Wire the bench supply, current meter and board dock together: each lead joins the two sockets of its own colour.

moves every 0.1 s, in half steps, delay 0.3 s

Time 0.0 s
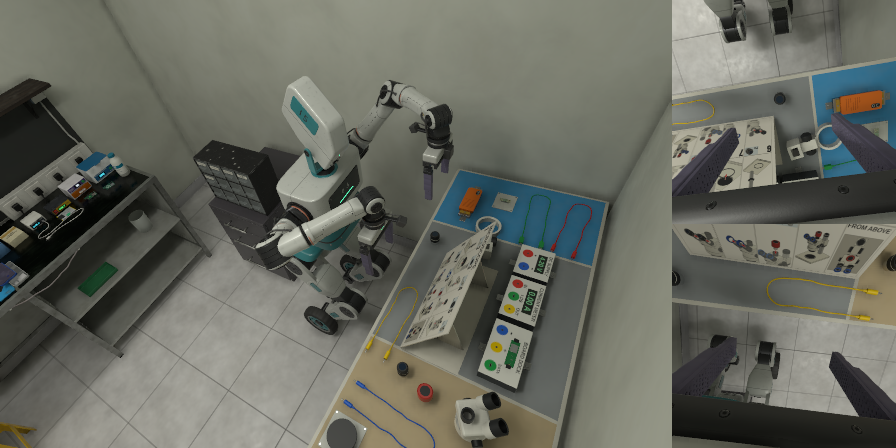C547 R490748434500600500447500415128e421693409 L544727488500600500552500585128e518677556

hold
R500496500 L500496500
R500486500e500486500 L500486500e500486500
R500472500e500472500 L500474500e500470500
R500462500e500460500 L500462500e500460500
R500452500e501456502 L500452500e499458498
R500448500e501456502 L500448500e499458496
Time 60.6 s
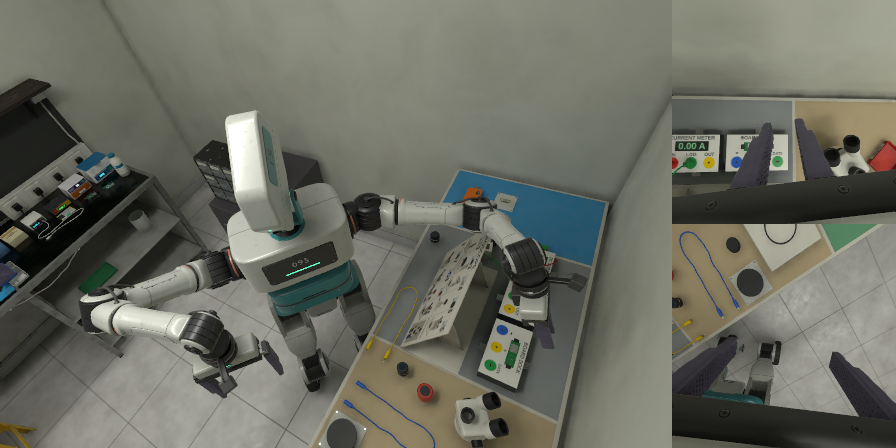C547 R411712328500600500405500468128e341657352 L584723346529592474462486409031e562701427

L530532551464482518500
L540540566456478525500
L545546579454478530500
L548548589455484528500
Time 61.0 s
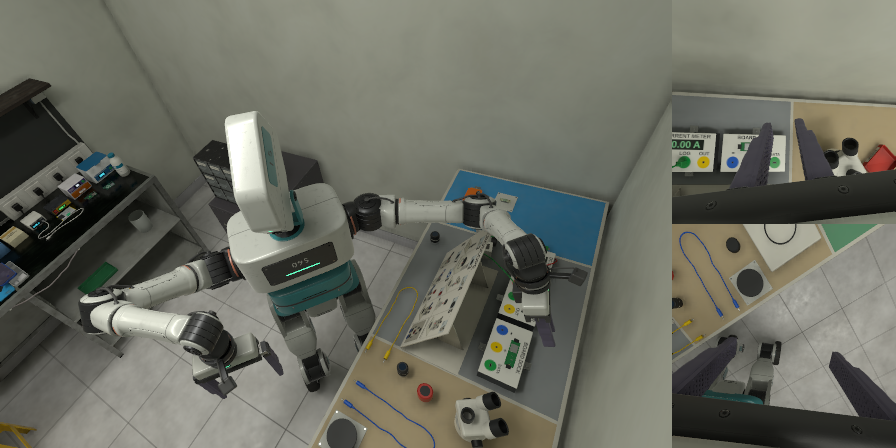C547 R411712328500600500405500468128e341657352 L586725349527591469467478408031e564703434

L553548596466496517500e445454644
L557548600480510503500
L558550604493522488500
L558550609505532474500
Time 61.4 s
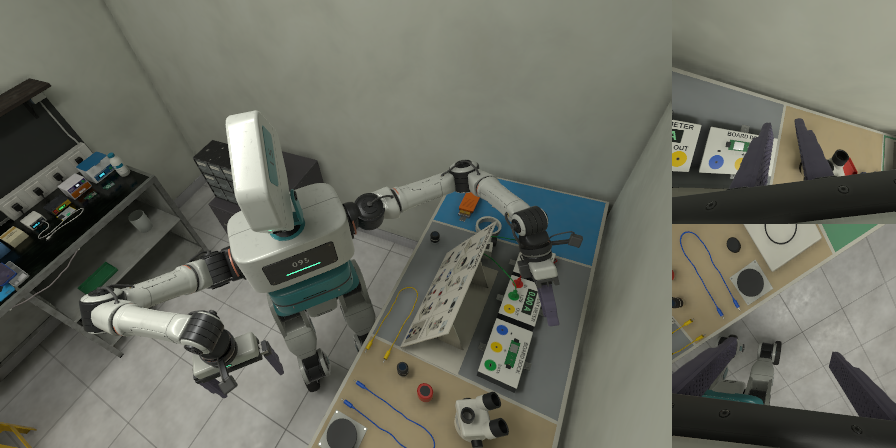C547 R411712328500600500405500467128e341657352 L594734363518582446485448416031e559700472

L556548609515540465500
L555546612521546458500
L555546614522544456500
L554546615519536454500e474514533
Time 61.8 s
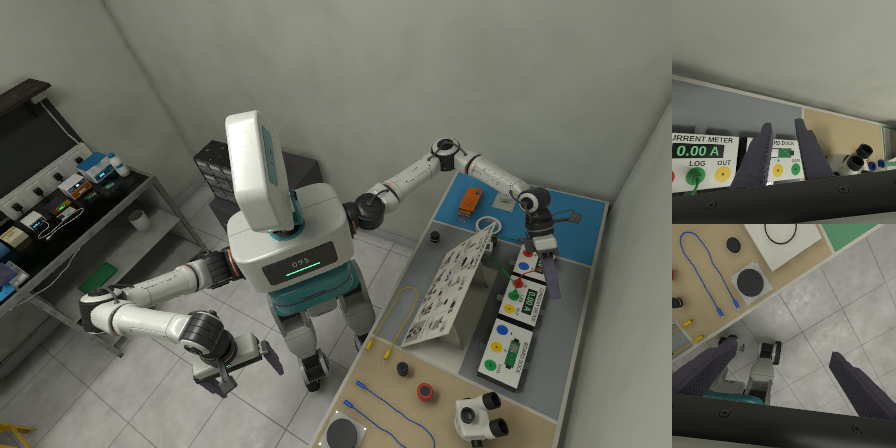C547 R411712328500600500405500467128e341657352 L608746388514575435472440425031e550695489

L552542615513518455500e460516547
L549540618507502457500e446516556
L545540620503488463500e440522557
L543546616503484469500e450528544
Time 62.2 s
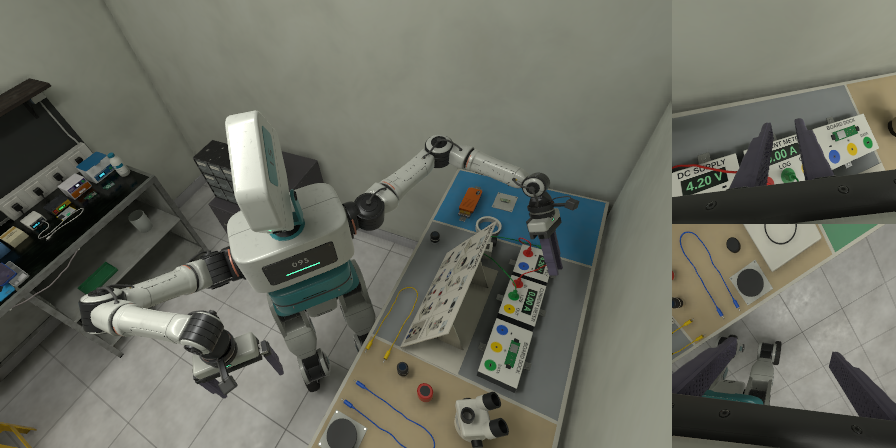C547 R411712328500600500405500468128e341657352 L620756413520578441435466433031e545697495

L546558613525502480500
L547568608546524491500
L532572603538528494500
L513568602515520490500
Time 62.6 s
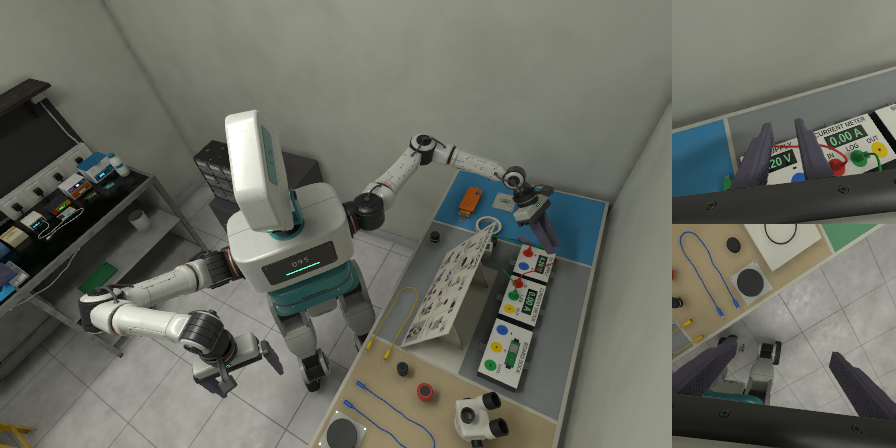C547 R411712328500600500405500467128e341657352 L629764435541572445431485429031e534702507

L489558590480502482500
L473550566454486479500
L479550536458486484500
L493542509477492489500
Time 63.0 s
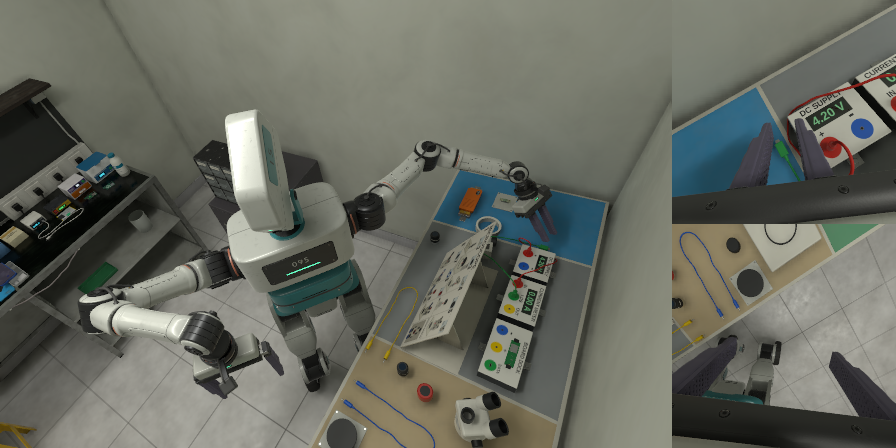C547 R411712328500600500405500467128e341657352 L637778459541580456421507439031e537708504

L499524498490496495500
hold
hold
hold
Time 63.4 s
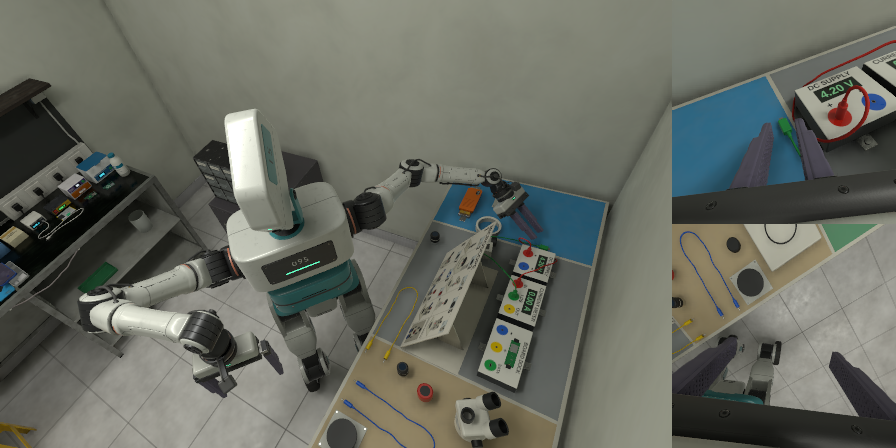C547 R411712328500600500405500467128e341657352 L633791470554559441426500433031e524730507

hold
hold
L509502495499500498512
L517506489493500494500
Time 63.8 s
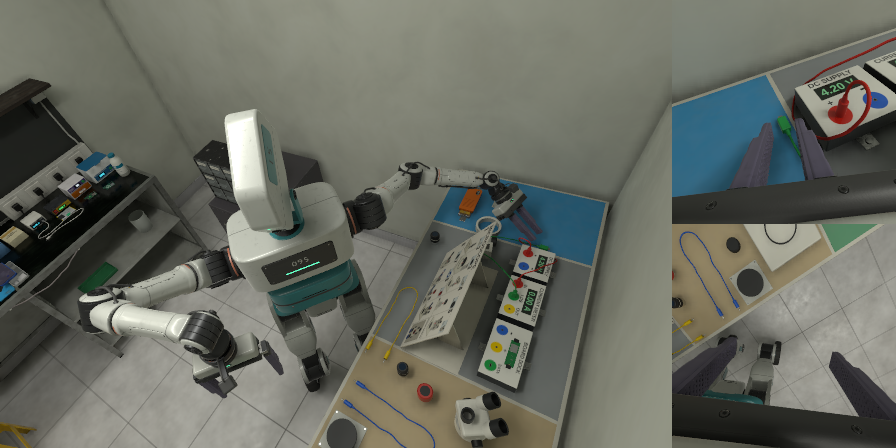C547 R411712328500600500405500467128e341657352 L632792471555558440426500432031e523731507

L522510483488502490500
L525514480484502487500
L526520479486500486500e516554458
L523526481489500487500
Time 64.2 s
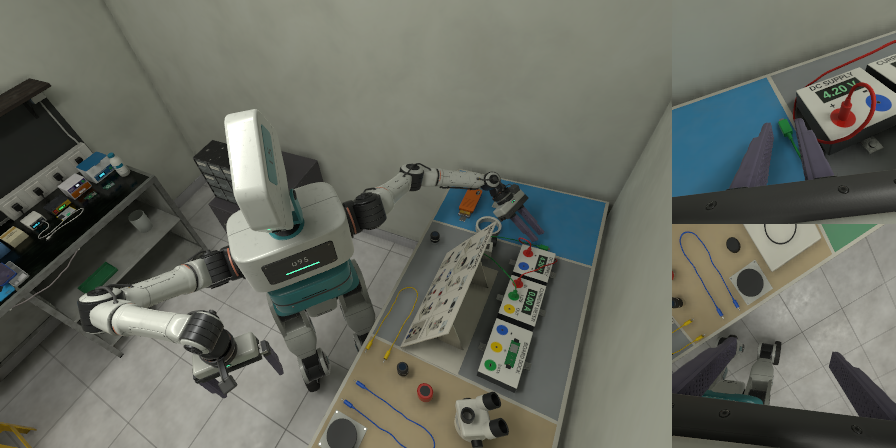C547 R411712328500600500405500467128e341657352 L634792469556556439426500432031e525733505

L514526486
L507520491497500499500
L503512497
hold
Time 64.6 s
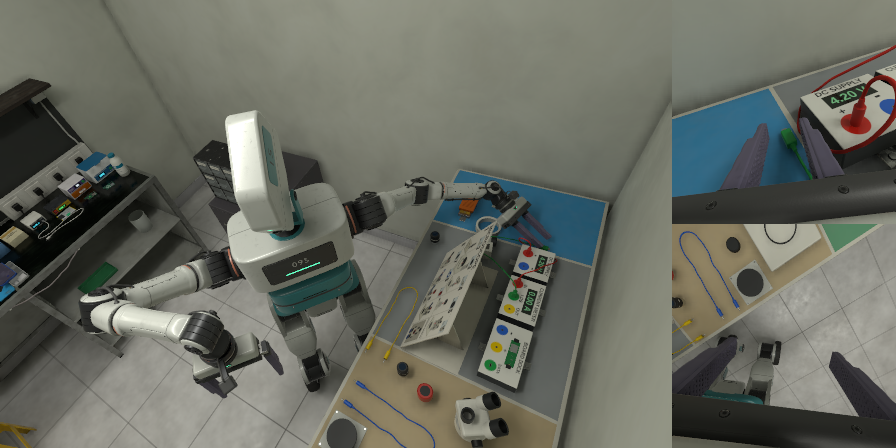C547 R411712328500600500405500467128e341657352 L640796465560544433426500433043e529744496

hold
L500500500500500500477
hold
hold
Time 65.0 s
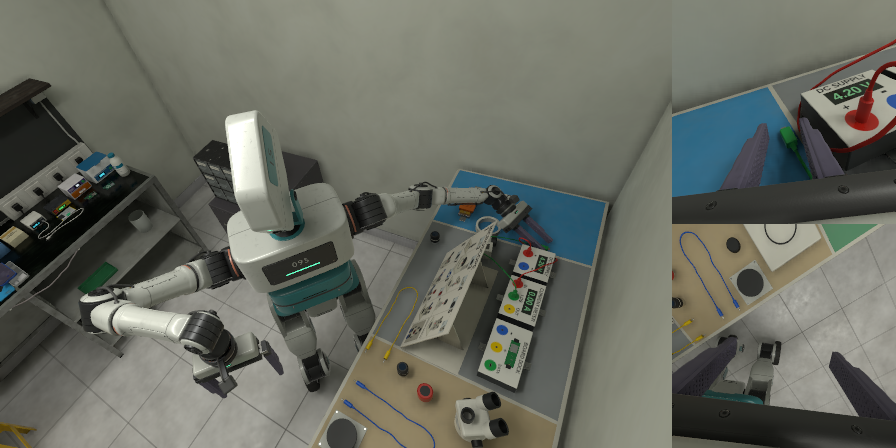C547 R411712328500600500405500467128e341657352 L641799464561542433426500433043e531745493

hold
hold
hold
hold
hold
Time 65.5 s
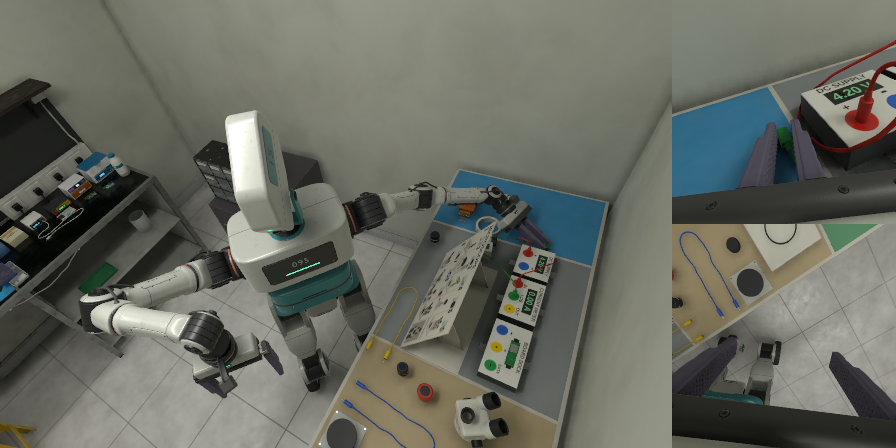C547 R411712328500600500405500467128e341657352 L641799464561542433426500433020e531745493

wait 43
L501504502
L501508502500500500490
L500506500500500500480
hold
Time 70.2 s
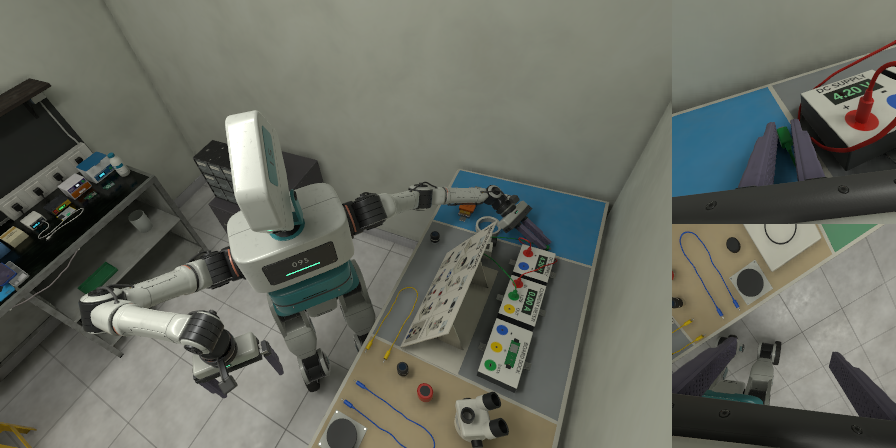C547 R411712328500600500405500467128e341657352 L641799464561542433426500433020e531745493

hold
hold
hold
hold
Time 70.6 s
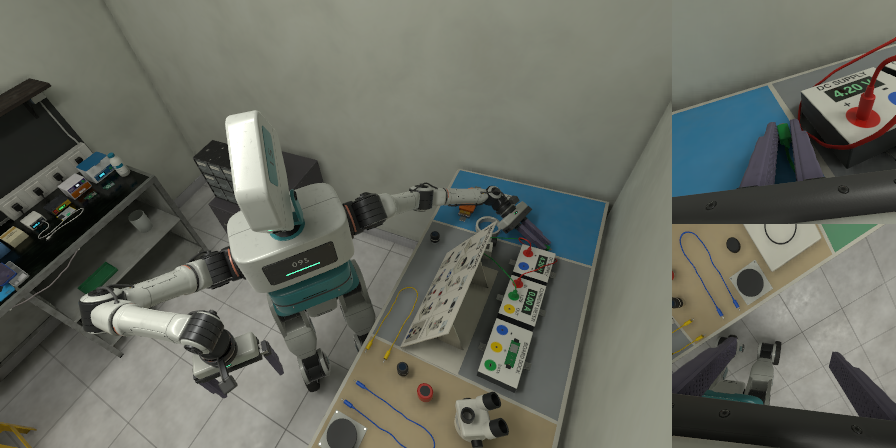C547 R411712328500600500405500467128e341657352 L641800464561542433426500433018e531746493

hold
L501480502503500503500
L503456503507498508500
L507428506515498522500
L512410508525498538500
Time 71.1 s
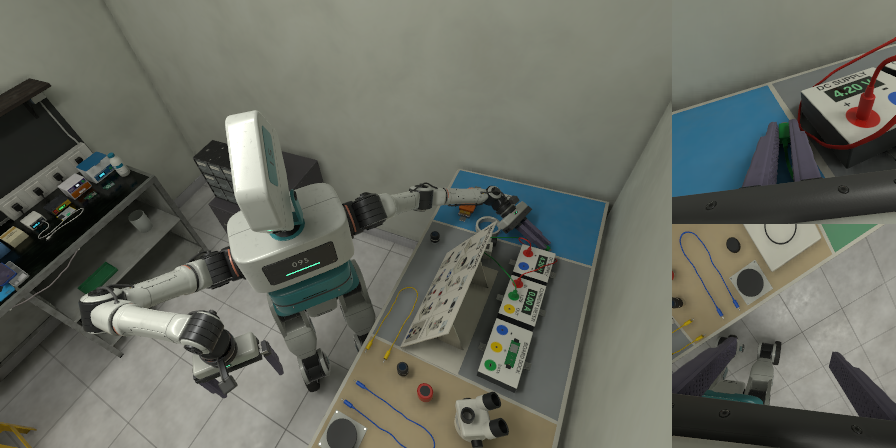C547 R411712328500600500405500467128e341657352 L641800464561542433426500433015e531746493

L517404504534496551500e568354504
L519406506541492559500e591364451
L504408500539488558500e586388427
L484412487532484550500
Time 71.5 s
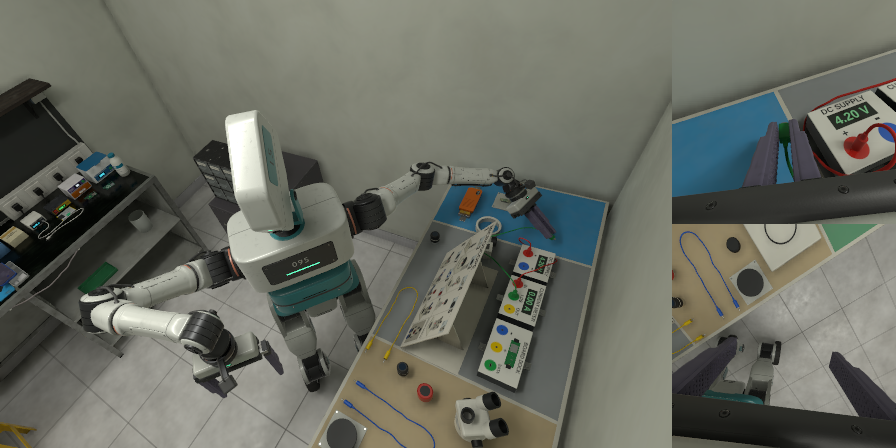C547 R411712328500600500405500467128e341657352 L642786466553559439427496432015e533729502

L469416480522482541500
L445424467509482529500
L428428456496482518500
L414430453486482507500
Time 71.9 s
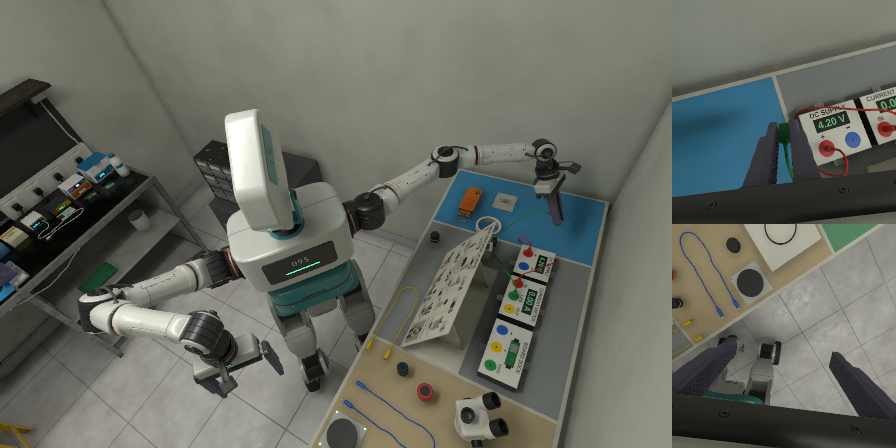C547 R411712328500600500405500467128e341657352 L642764464523591465438486423015e550704490

L406438443479484501500e429496578
L401444430475490501500e433508566
L405450416470500500500e442518551
L413460400468516501500e464526530
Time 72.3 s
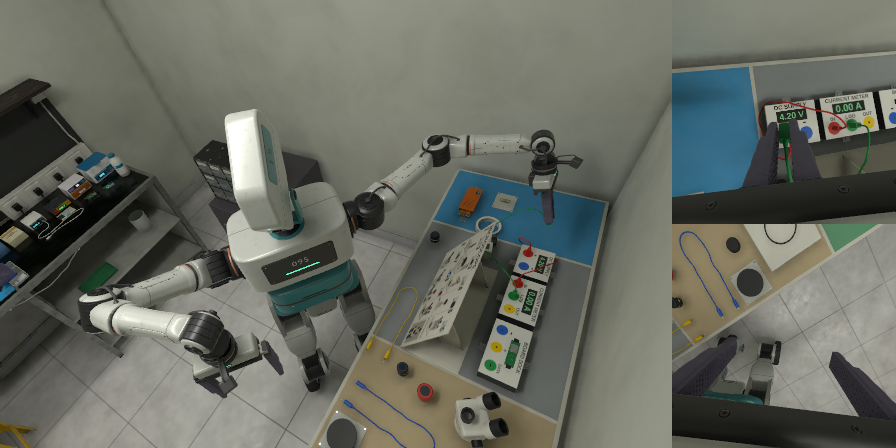C547 R411712328500600500405500468128e341657352 L626749454518592465451478416015e545697496

L423472386468532499500e494532507
Re500506500 L442486374468546495500e520542486
L458498366466558489500e542546465
L469510364468562489500
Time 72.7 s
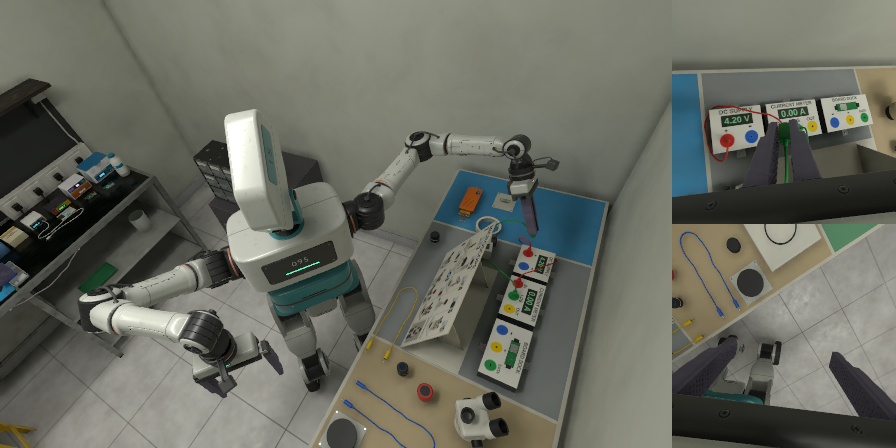C547 R411712328500600500405500467128e341657352 L609740437517585450449464422015e533699507

L471516366472562487500
L466520370481558490500
L462524375493552494500
L452530383510550503500
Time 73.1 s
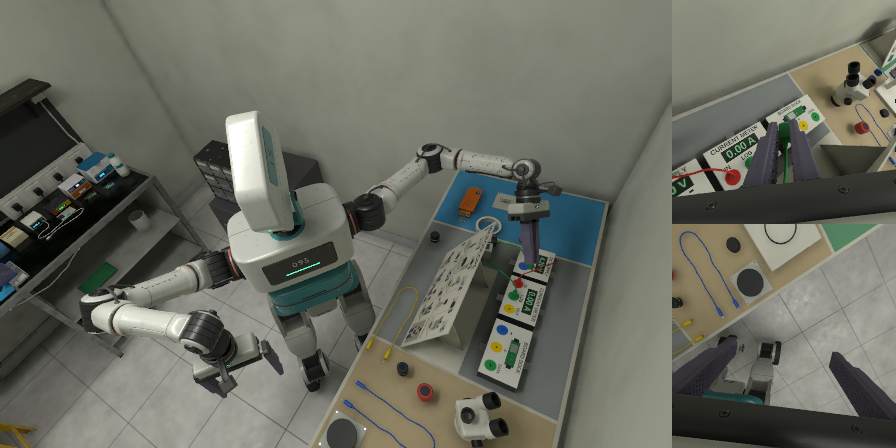C547 R411712328500600500405500467128e341658352 L597740405493568427419453464015e541708500

L444536391528546511500
L439546401546534519500
L437556412562518522500e532476317
L440564431575496519500e509476330
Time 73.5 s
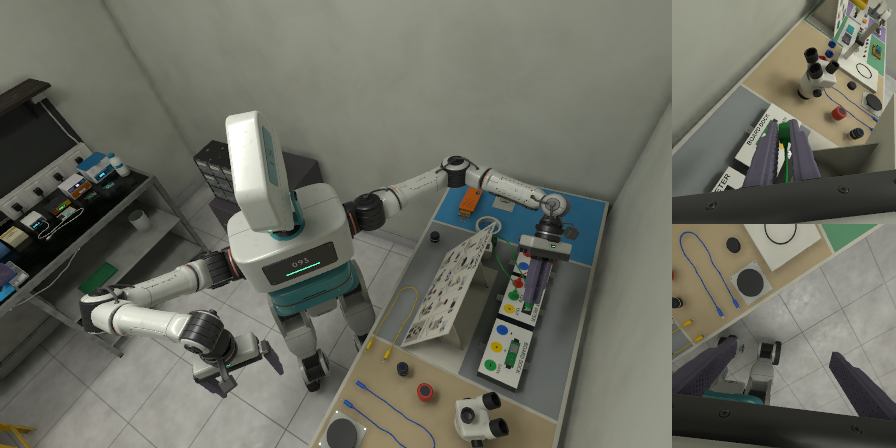C547 R411712328500600500405500467128e341657352 L590745381468566432411454496015e557706479

L448566451583474512500
L457568471584456501500
L463568482579448490500
L468570489574446481500
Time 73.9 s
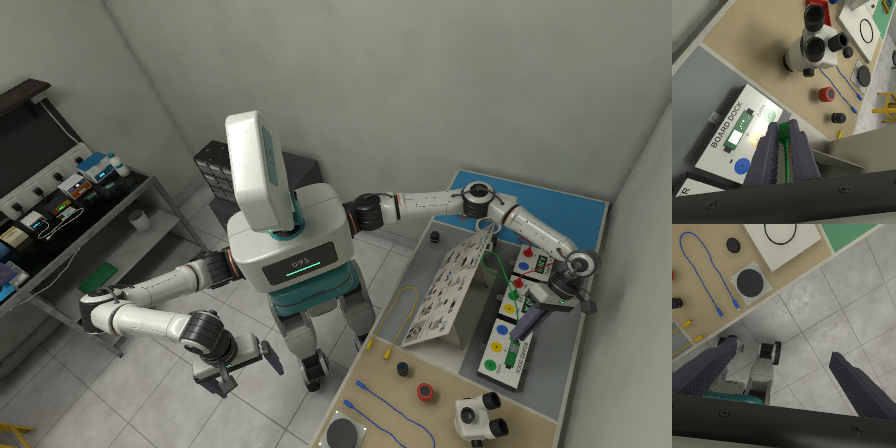C547 R411712328500600500405500467128e341657352 L575758361448582476421443479015e564701441

L471572492566448477500
L478568493551460481500
L486558497529474487500
L493536498514486493500
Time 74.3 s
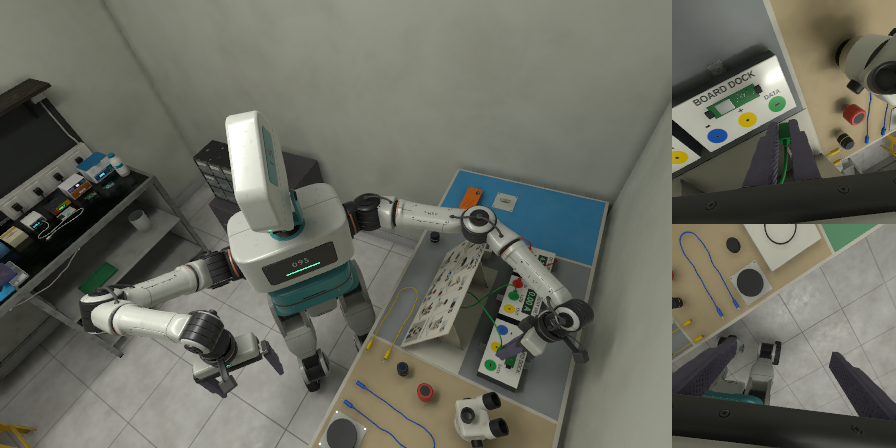C547 R411712328500600500405500467128e341657352 L567774358458590509437478426015e560700418

L498514501
hold
hold
hold
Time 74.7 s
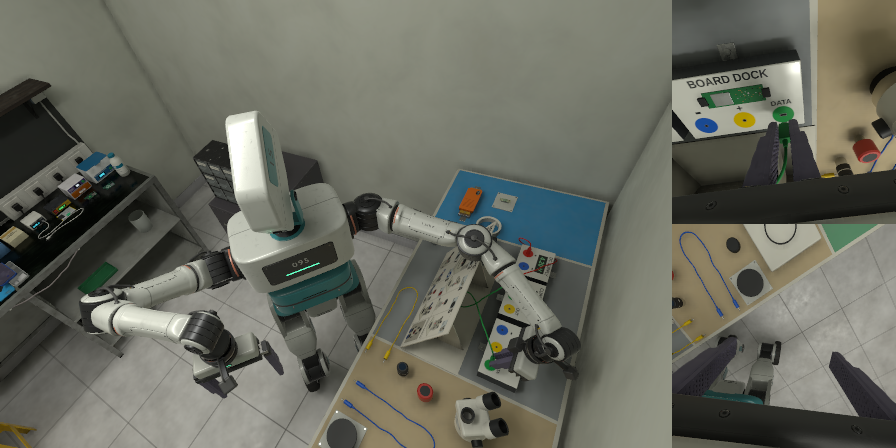C547 R411712328500600500405500467128e341657352 L565784357463591522450500414015e555705407

hold
hold
hold
hold
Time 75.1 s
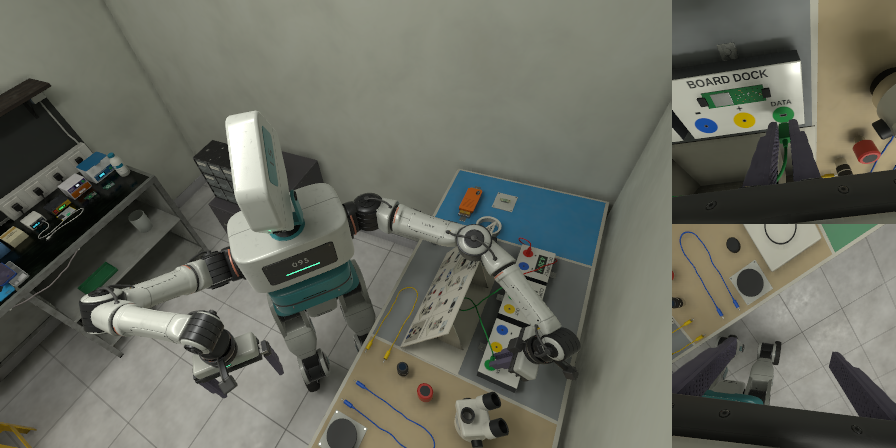C547 R411712328500600500405500467128e341657352 L565784357463591521450500414015e555705407

hold
L502510499
L502518499
L499520498
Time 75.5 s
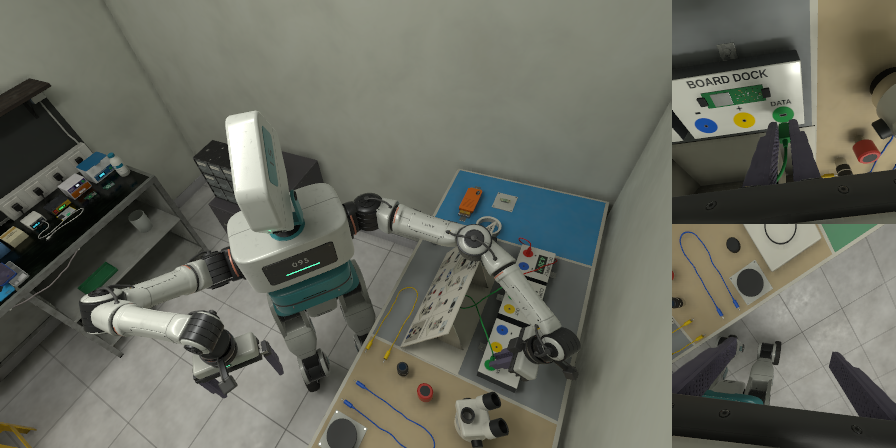C547 R411712328500600500405500467128e341657352 L565784357463591521450500414015e555705407

L499514498
L500510500
L501510502
L503516503
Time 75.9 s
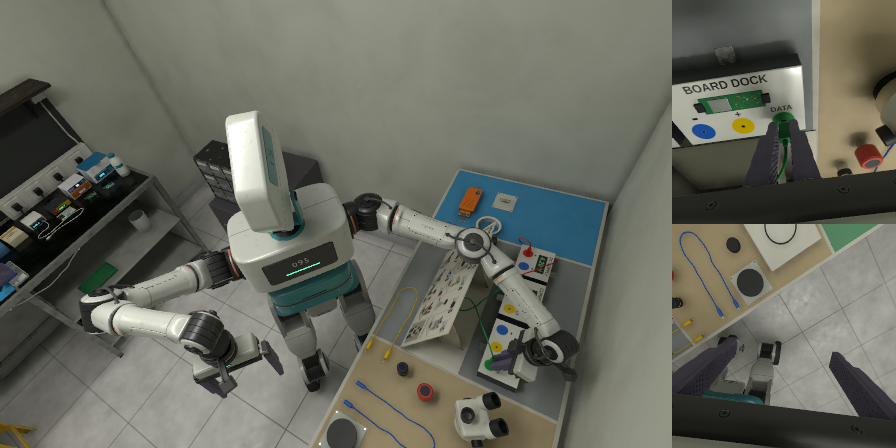C547 R411712328500600500405500467128e341657352 L565787357463591521450500414015e554707406

L505522502501500497500
L506528504502500495500
L508532505
L508526505500500496500
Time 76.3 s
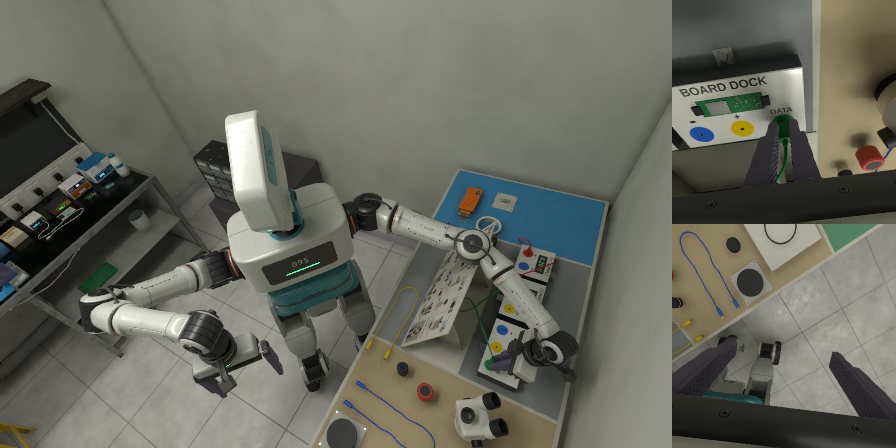C547 R411712328500600500405500467128e341657352 L565789357463590521450499414015e554708405

hold
L505518502
L503510501499500498500
L500504500
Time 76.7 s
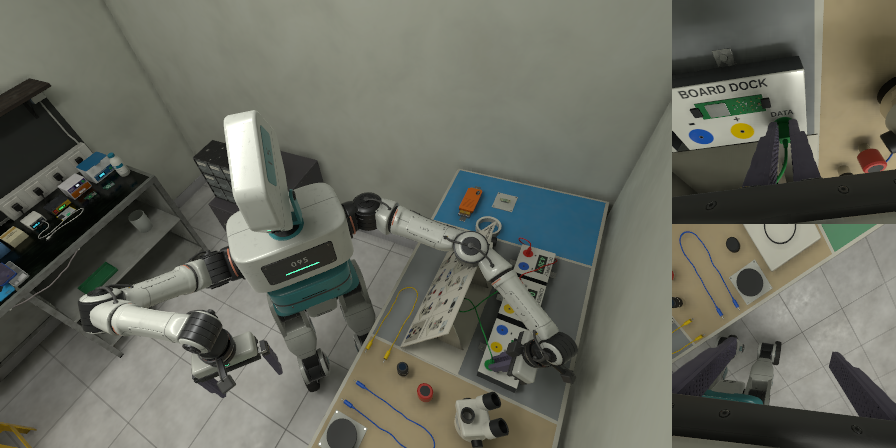C547 R410712328500600500405500468128e341657352 L565790357463590522450500414015e553709404

L499498498498500501500
hold
hold
hold
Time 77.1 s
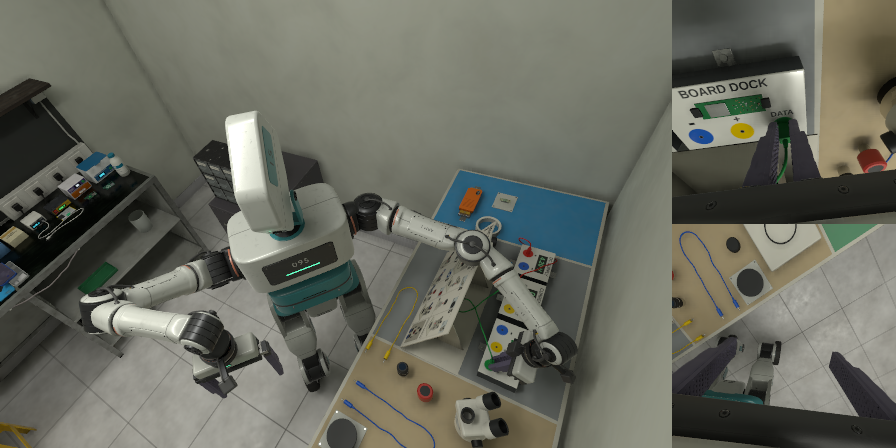C547 R411712328500600500405500467128e341658352 L565790357463591522450500414015e554708405

L499498498500500500516
hold
hold
hold
hold
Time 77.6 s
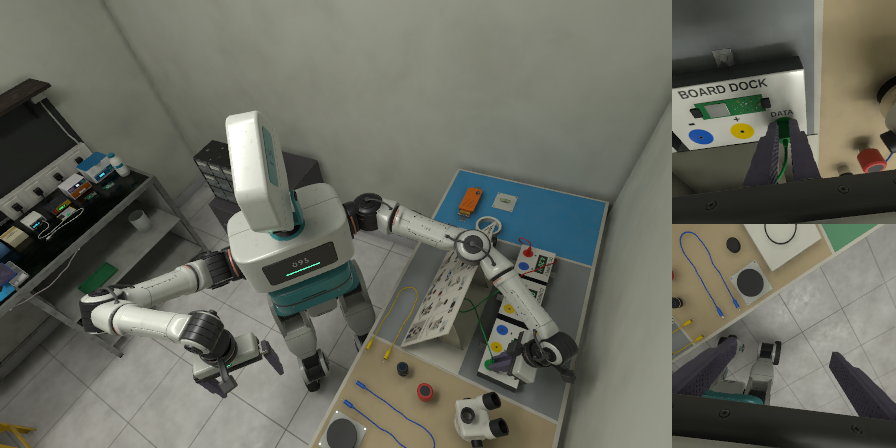C547 R411712328500600500405500467128e341657352 L565790357463590521450500414015e554708405

hold
L504490499
L510470492497502499500
L515446482491508493500
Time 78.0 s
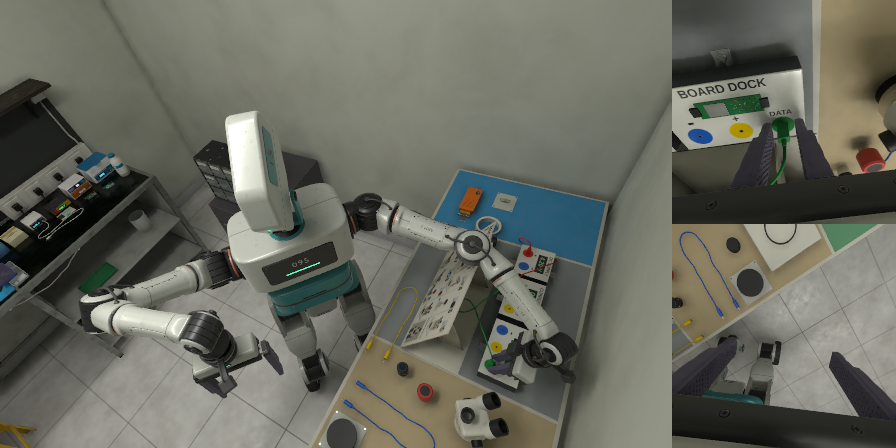C547 R411712328500600500405500467128e341657352 L565789357463591521450500414031e554708405

L514424469481518484500
L511418460471528474500e522430547
L501426452464536466500
L494434451462542461500
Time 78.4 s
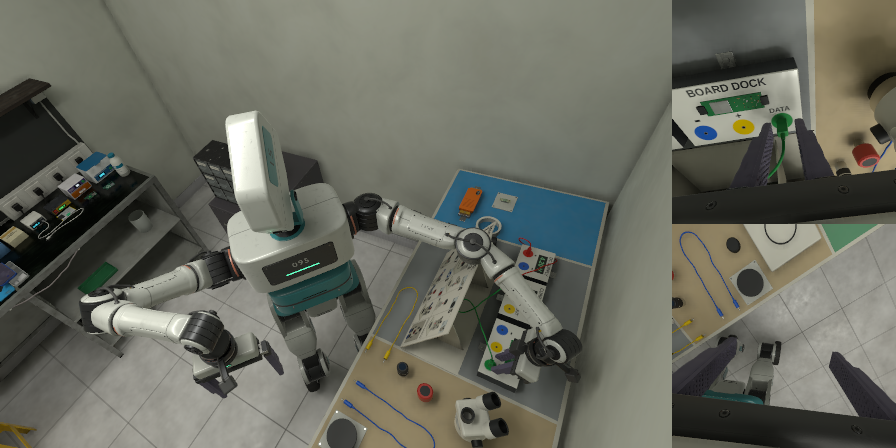C547 R411712328500600500405500467128e341657352 L566785355464591520449499414031e554705406

L489438447462548450500
L480444441463554441500
L471450440468560437500
L466454442474562435500
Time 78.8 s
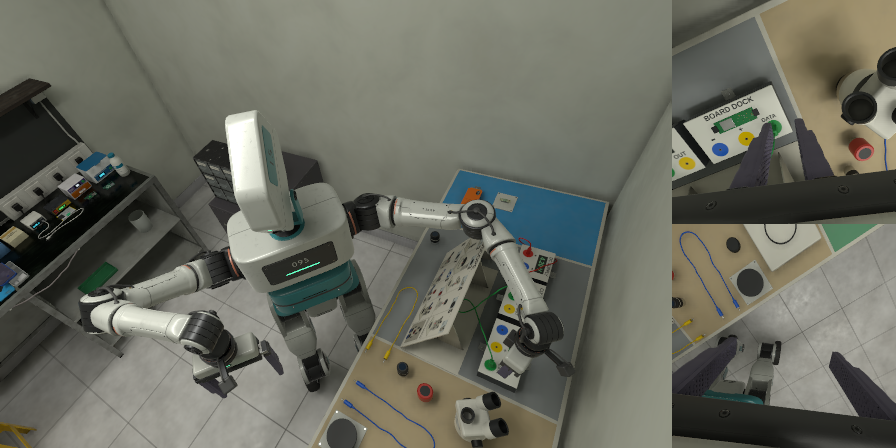C547 R411712328500600500405500467128e341657352 L567767345492600501426495432031e559691418

L454460445481566437500
L440464448486570441500e489476489
L422470457494576451500
L405480467500582461500
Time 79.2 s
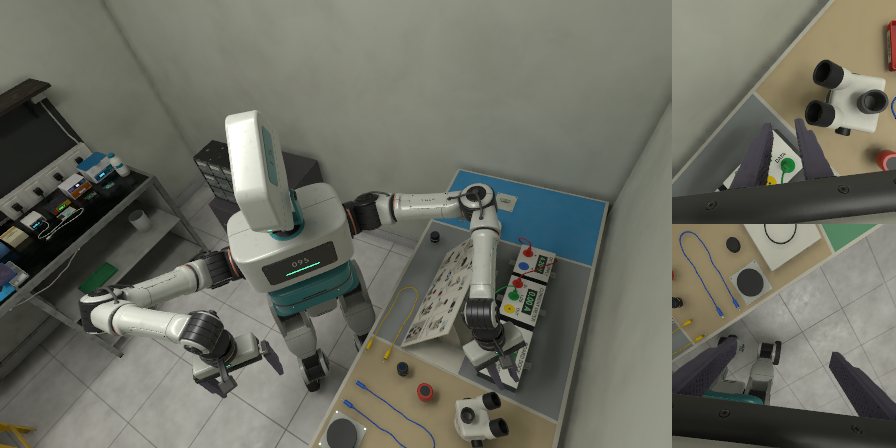C547 R411712328500600500405500467128e341657352 L562755332532590471408522468031e559685424

L390496481504588477500
L380508494506592493500e513508536
L376516506504594499500e516514543
L376524517499594498500e516528537
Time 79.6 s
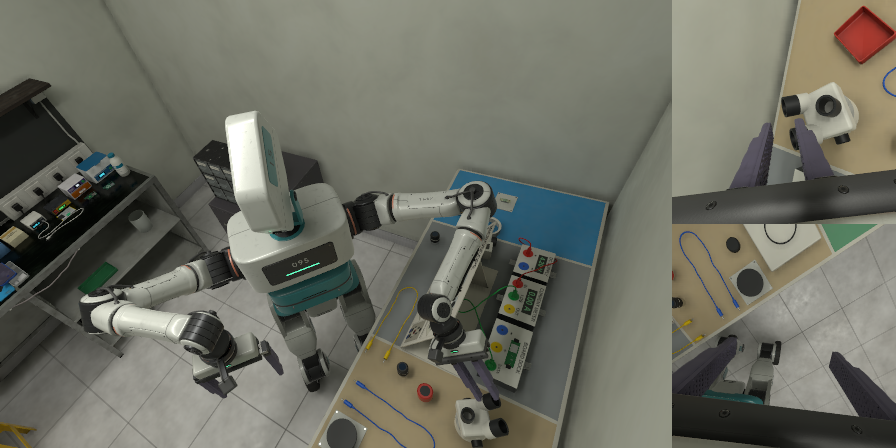C547 R411712328500600500405500467128e341657352 L545749323538574445419556518031e558681422

L379536530499594492500e513534523
L386546543503592484500
L396558554513588478500
L408568556526584473500
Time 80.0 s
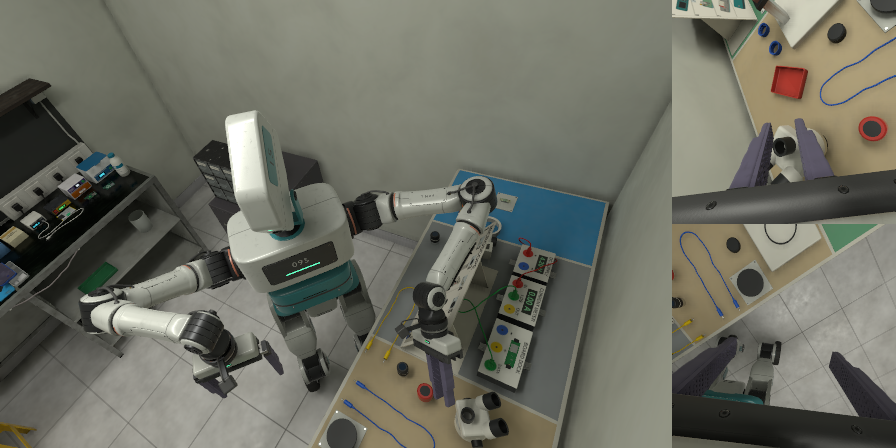C547 R411712328500600500405500467128e341657352 L519752324498574433453559566031e561685429

L419572545540580476500
L425570534551578481500
L430566524555572488500
L432562519558566495500
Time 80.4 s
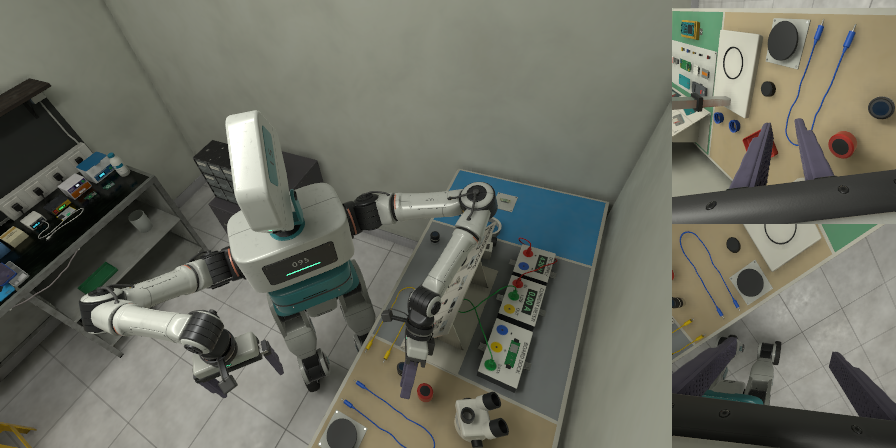C547 R411712328500600500405500467128e341657352 L496764334471583452513553584031e559686423

L437560515555560503500
L445560512548552510500
L456554514538540509500
L469546514524524508500
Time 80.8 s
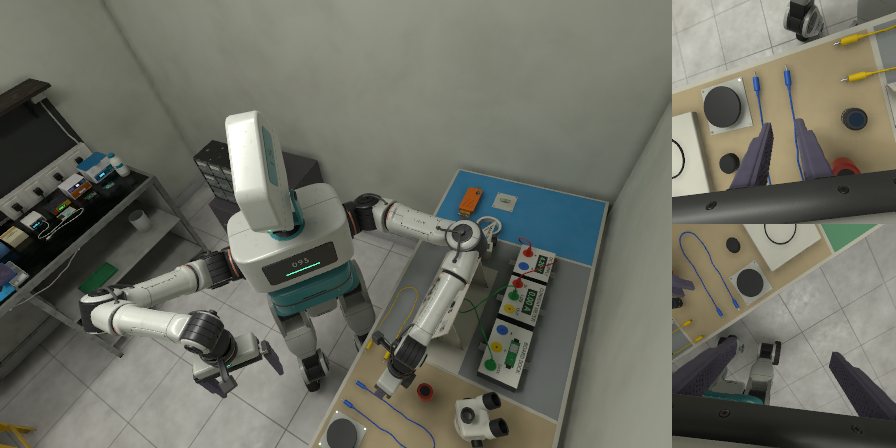C547 R411712328500600500405500467128e341657352 L483777339468595499557520579031e543690393

L484532508512512504500
hold
hold
hold
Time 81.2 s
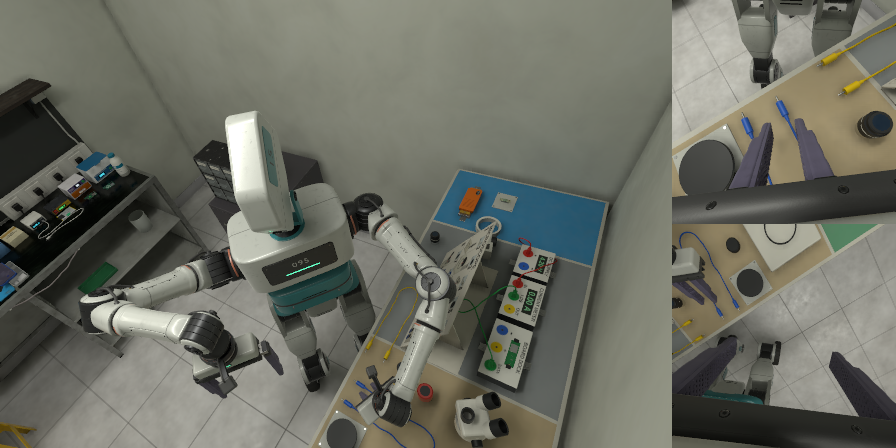C547 R411712328500600500405500467128e341657352 L470790343469584544582501557031e523707376

hold
hold
L496504508503500501506
L491510516506500504500
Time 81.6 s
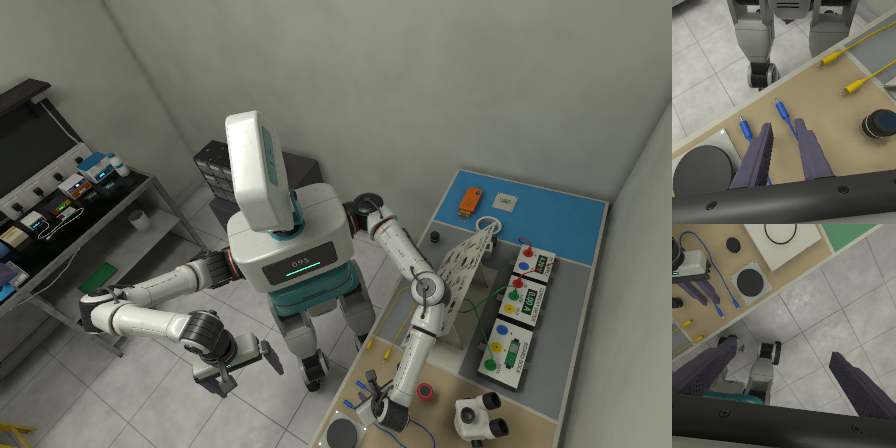C547 R411712328500600500405500467128e341657352 L470792343470584546583500555031e522708375

L486514525514500508500
L483516528519500512500
L481524529518500513500
L482530526514500510500
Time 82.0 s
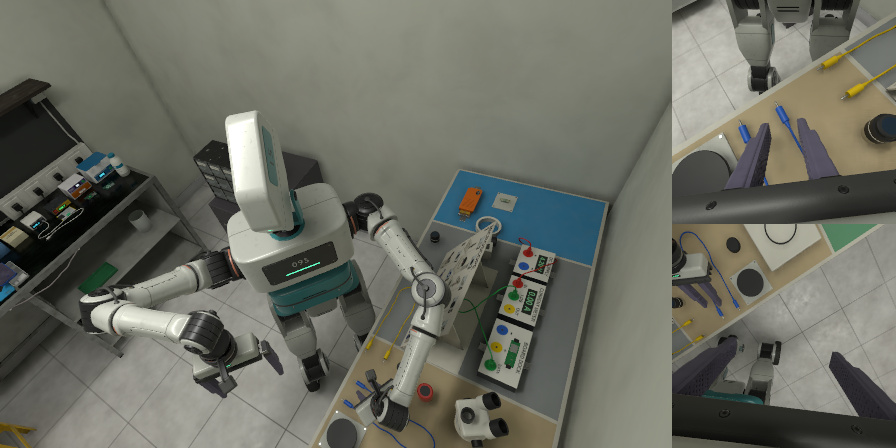C547 R411712328500600500405500467128e341657352 L469793346468581548583500555037e522710376

L488528519
L493522511503500501500
L499512503
hold
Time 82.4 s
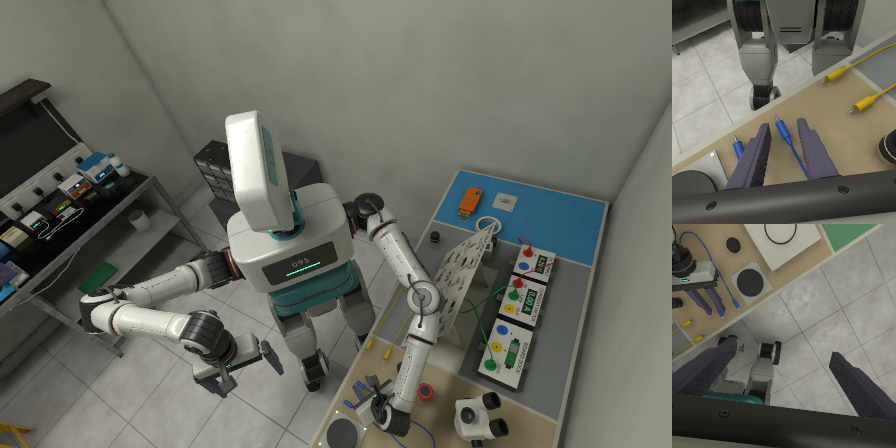C547 R411712328500600500405500467128e341657352 L465799352462572558583500555037e518718375

hold
L500500500500500500463
hold
hold
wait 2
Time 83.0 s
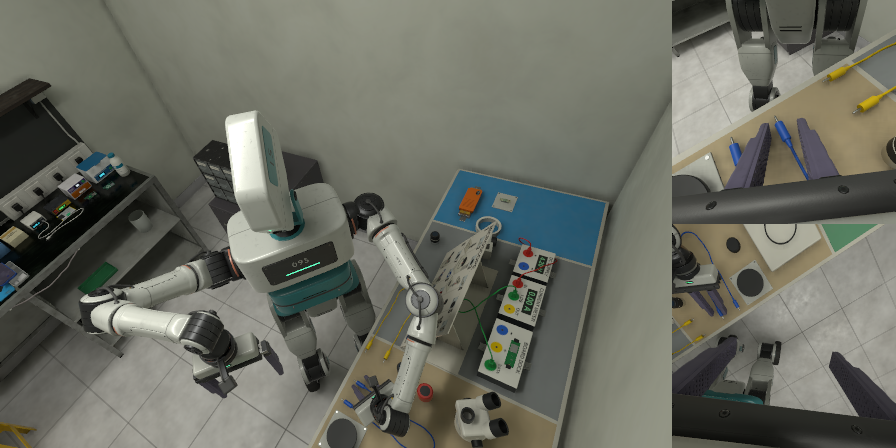C547 R411712328500600500405500467128e341657352 L464801352462572558583500555037e518720375

hold
hold
hold
L503476497497498503500
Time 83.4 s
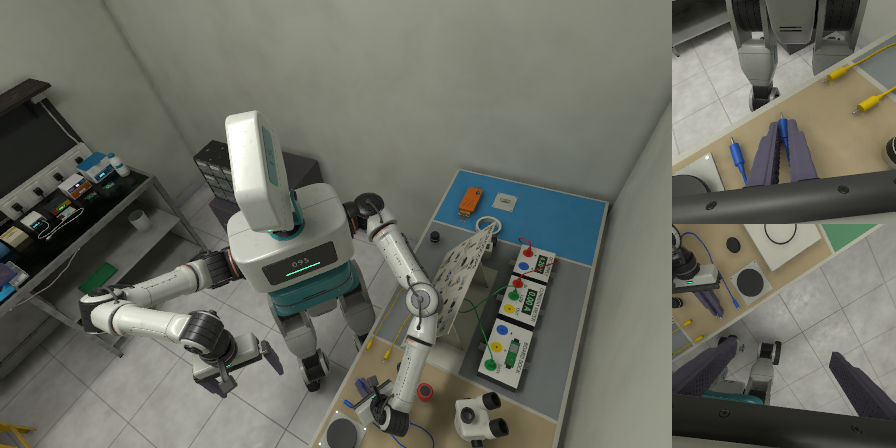C547 R411712328500600500405500467128e341657352 L464801352462572558583500555011e518720375

L505450492492498507500e536462510
L512420481482498515500e553442516
L517396472474498522500
L524378461466496530500
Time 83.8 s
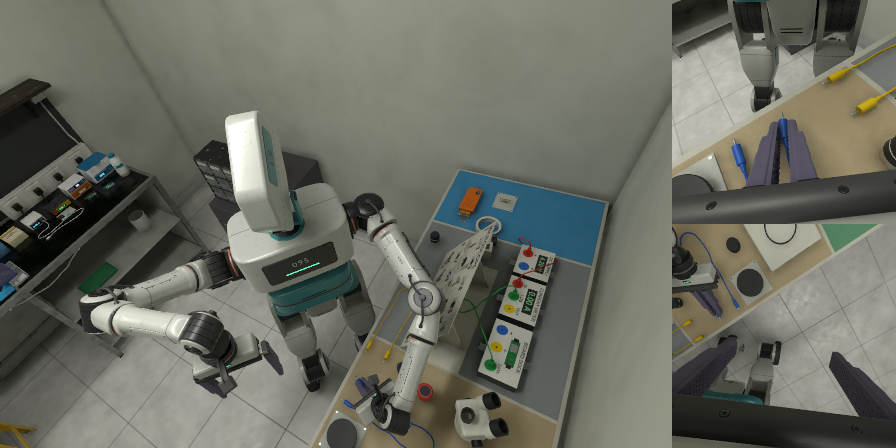C547 R411712328500600500405500467128e341657352 L465799352461572557583501556011e519719376

L526370456462494536500
L529366451458494537500
L530364450455494538500e562474564
L530364450455494538500e550478558
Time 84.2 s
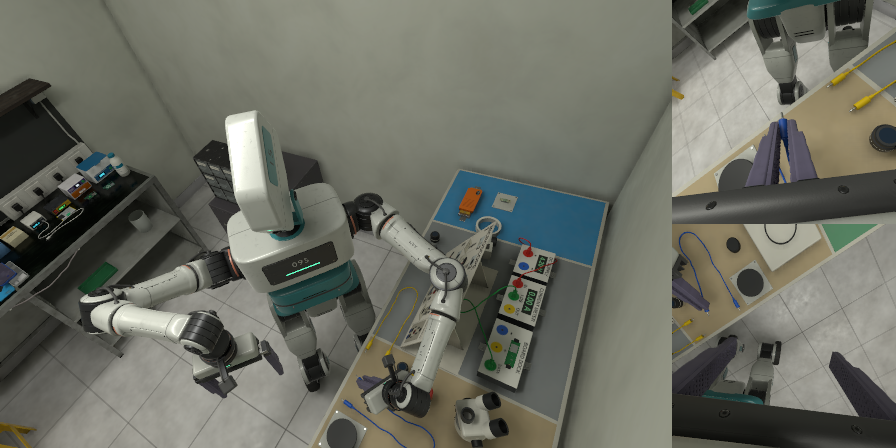C547 R411712328500600500405500467128e341657352 L469774345446574539579529554011e534706383

L529362453456494538500e539484552
L527360453458492535500e531492542
L524356457461490534500e523492534
L522358462469490531500e514490527
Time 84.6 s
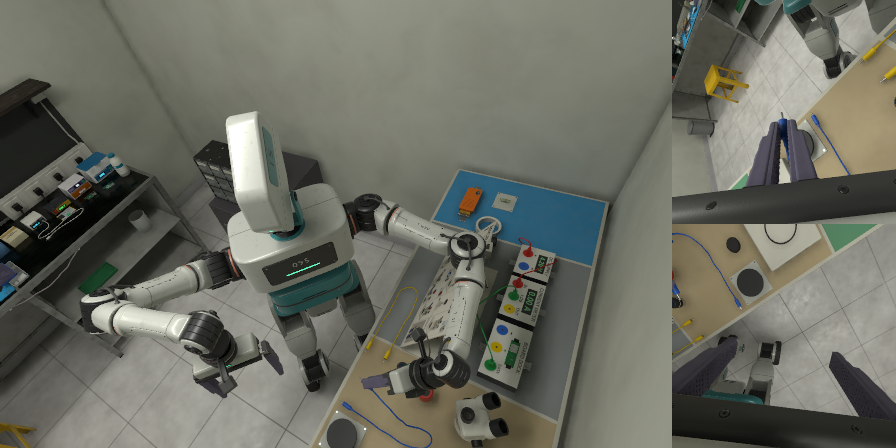C547 R411712328500600500405500467128e341658352 L476745334425565512563566541011e548700397

L521356464473490529500e507488512
L520354467477490530500e501484504
L517354470481490529500e496478501
L512354474486490526500e490474491
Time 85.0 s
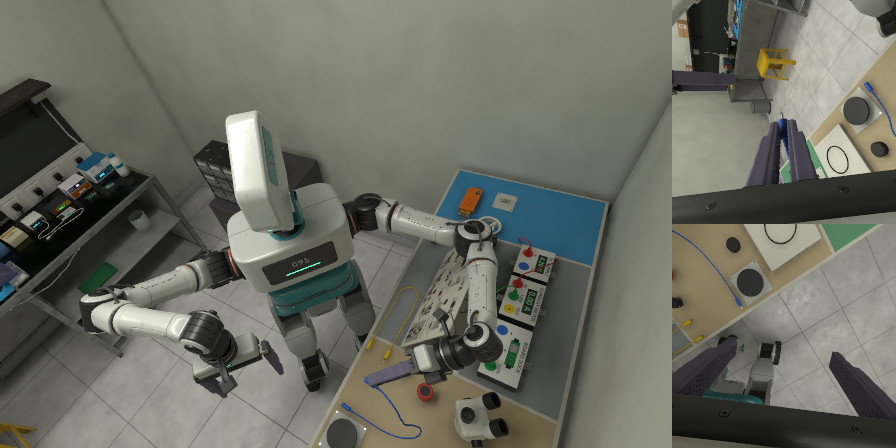C547 R411712328500600500405500468128e341657352 L481713325411545490542588524011e553697404

L511352477491490527500e485470484
L509352479493492526500e480464482
L511352483495492526500
L515352490493490522500
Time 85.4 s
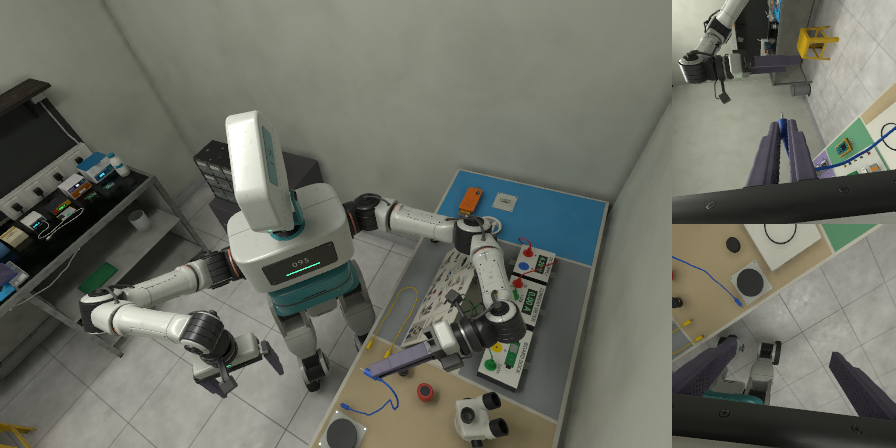C547 R411712328500600500405500467128e341657352 L485681319405524479522597514011e552692404

L523354498489486521500
L535356508482480520500
L546362521475476518500e515470539
L560370535468470516500e531482561
